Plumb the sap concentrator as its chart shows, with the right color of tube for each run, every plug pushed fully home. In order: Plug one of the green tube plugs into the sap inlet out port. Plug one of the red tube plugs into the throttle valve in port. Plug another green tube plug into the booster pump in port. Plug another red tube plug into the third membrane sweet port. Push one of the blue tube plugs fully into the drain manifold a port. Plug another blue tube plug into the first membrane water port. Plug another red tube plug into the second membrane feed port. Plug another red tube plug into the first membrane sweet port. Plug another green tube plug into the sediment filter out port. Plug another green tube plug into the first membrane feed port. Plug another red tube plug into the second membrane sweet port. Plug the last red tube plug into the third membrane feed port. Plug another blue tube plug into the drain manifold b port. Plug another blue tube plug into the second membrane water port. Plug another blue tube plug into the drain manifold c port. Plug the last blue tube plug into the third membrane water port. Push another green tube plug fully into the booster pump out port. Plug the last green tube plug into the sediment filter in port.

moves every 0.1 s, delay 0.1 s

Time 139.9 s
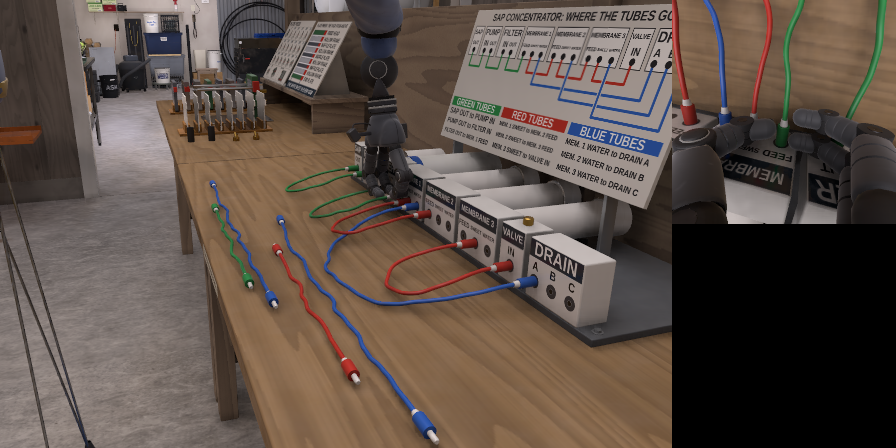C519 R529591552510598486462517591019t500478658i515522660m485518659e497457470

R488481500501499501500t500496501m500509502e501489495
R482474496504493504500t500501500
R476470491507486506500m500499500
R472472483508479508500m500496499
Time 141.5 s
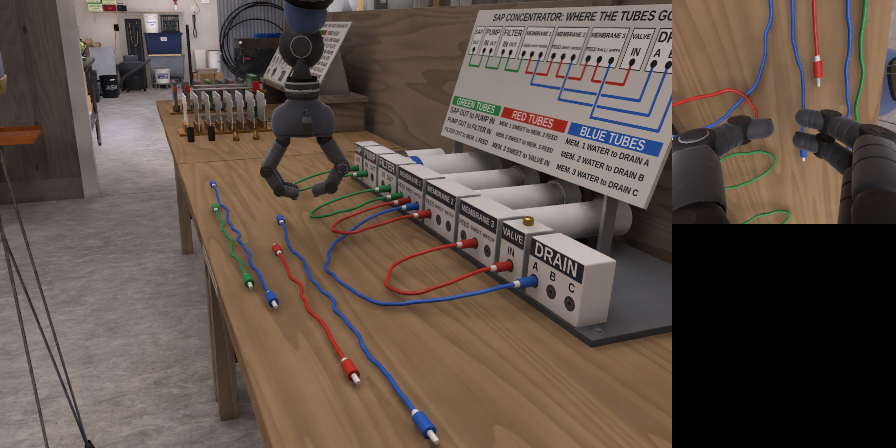C519 R483579510501600500402501481023t500477658i515522660m485522660e485448411

R473507472500476501500e487506474
R479505479500482501500e489506478
R486504487500488500500e493503486
R493501494500494500500e496503493
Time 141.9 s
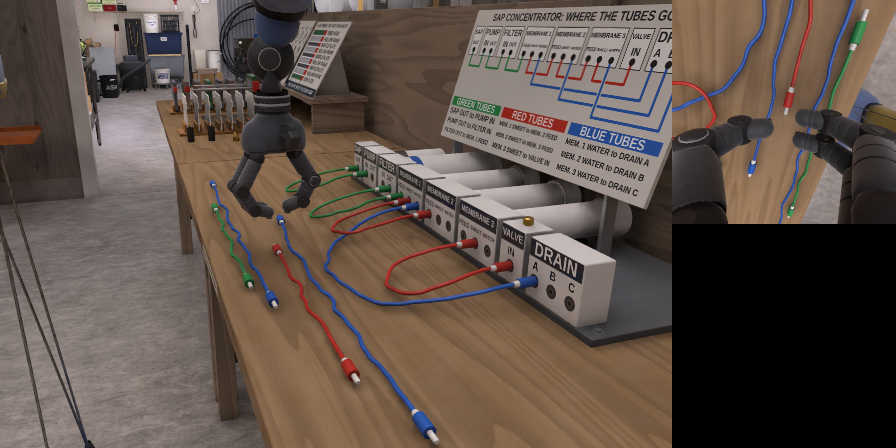C519 R473583499500600500413500451023t500477658i515522660m485522660e481450402

hold
hold
hold
R501508496501501499500
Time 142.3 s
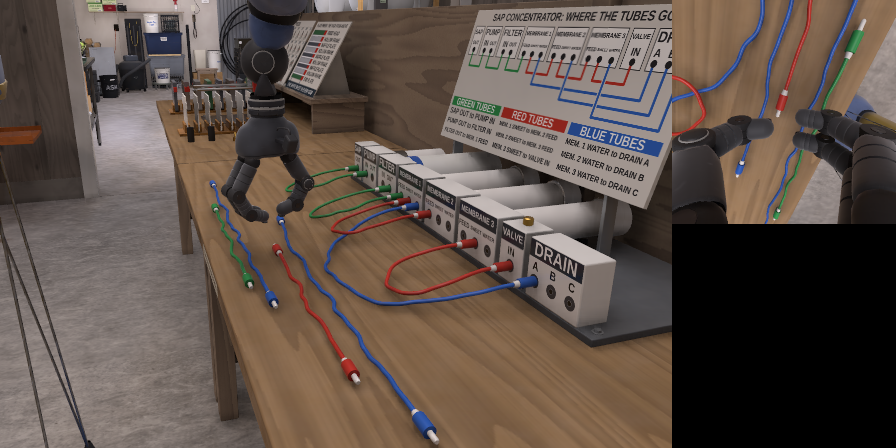C519 R473583498500600500415500448023t500477658i515522660m485522660e481450402

R504518492502501497500
R505527489502501496500
R505530490502501496500
R502525494502501497500
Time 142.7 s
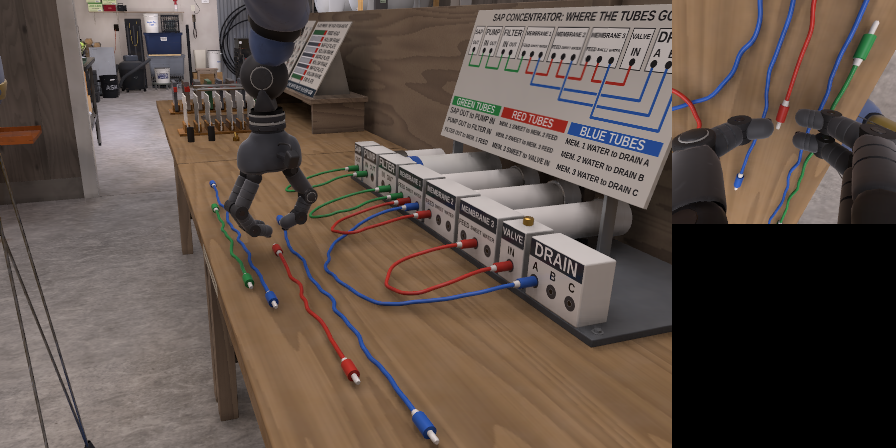C519 R475593495504600502414505449023t500477658i515522660m485522660e479456398

R500515498
R499506500
hold
hold
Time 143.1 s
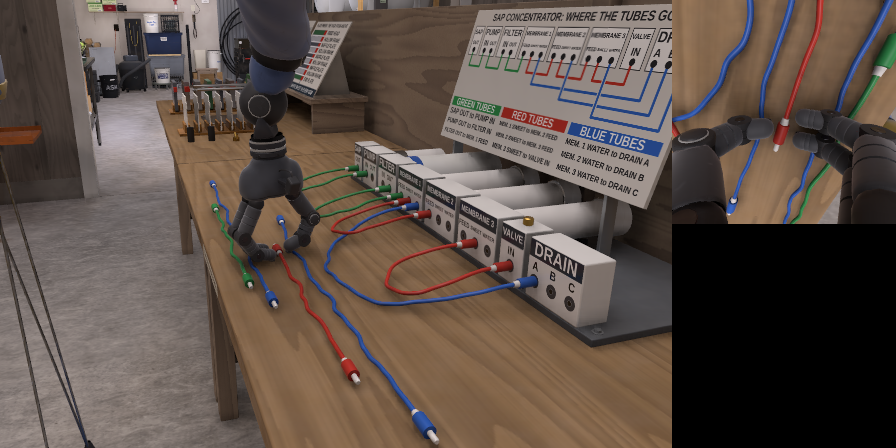C519 R476599494506600504414507450023t500477658i515522660m485522660e478458398

Rt500503501i500496501m500496500
Rt500504501m500495500
Rt500504500i500495500m500495500
Rt500504500i500494500m500495500
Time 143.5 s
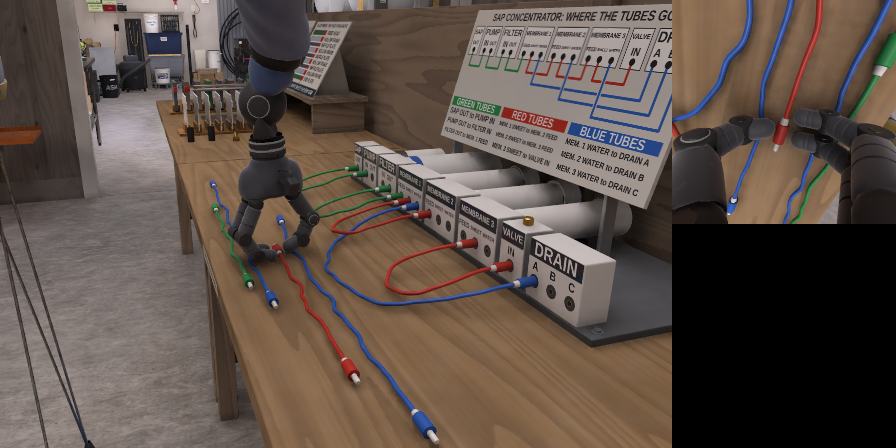C519 R476599494506600504414507450017t500479659i515519661m485518660e478458397

Rt500504500i500494500m500495500
Rt500504500i500495500m500495500
Rt500499500i500494500m500495500
Ri500494499m500500499
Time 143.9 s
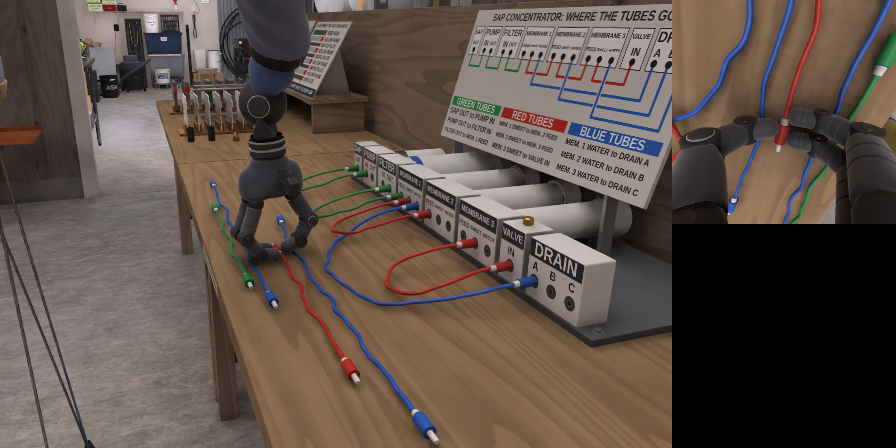C519 R476599494506600504414507450008t500483659i515513661m485513661e478458397

Ri500494499m500501499
Rt500500499i500494499
Ri500494499
Rt500505498i500497498m500498499
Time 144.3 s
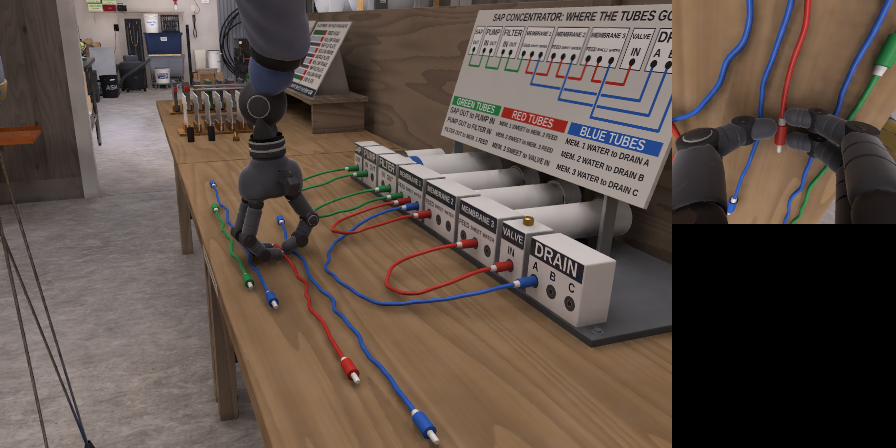C519 R476599494506600504414507450008t500480659i515508661m485513660e478458397

Rt500512495i500493495m500492497
Rt500517491i500489492m500488494
R499497500t500514493i500489493
R499490500t500511494i500490494m500491496
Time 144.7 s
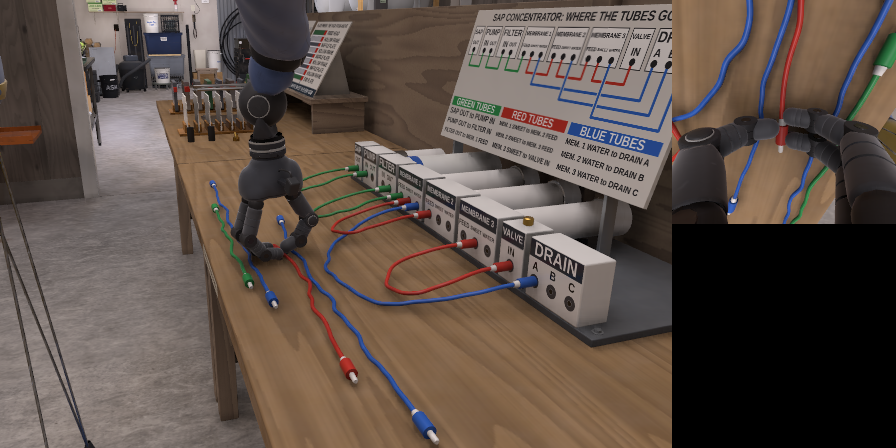C519 R476599494506600504414507450004t500483658i515508661m485512660e478458397

R498482500t500512494m500490496
R498480501t500512493i500489493m500490495
R499482501t500513492i500488493m500489494
R499488501
